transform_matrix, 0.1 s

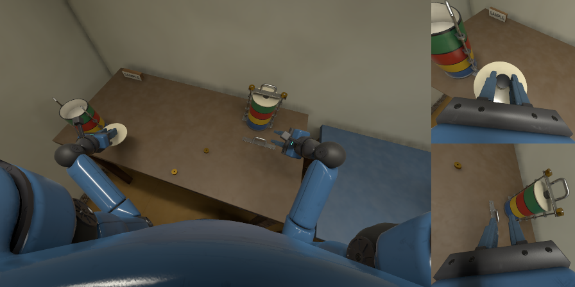R 481 -208 949, 64 39 -66, 76 -22 61, 26. L 482 490 906, 79 6 -60, 8 -100 0, 30. Base. Camera 97 5 1537, 50 4 -87, 7 -100 0
right matrix: -0.096 0.761 0.642 0.481 0.894 -0.218 0.392 -0.208 0.438 0.611 -0.659 0.949; gripper: 0.026
left matrix: 0.603 0.077 0.794 0.482 0.047 -0.997 0.062 0.490 0.796 0.000 -0.605 0.906; gripper: 0.030
base: 0.000 0.000 0.000

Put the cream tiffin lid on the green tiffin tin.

left matrix: 0.601 0.112 0.791 0.490 0.068 -0.994 0.089 0.506 0.796 0.000 -0.605 0.943; gripper: 0.001
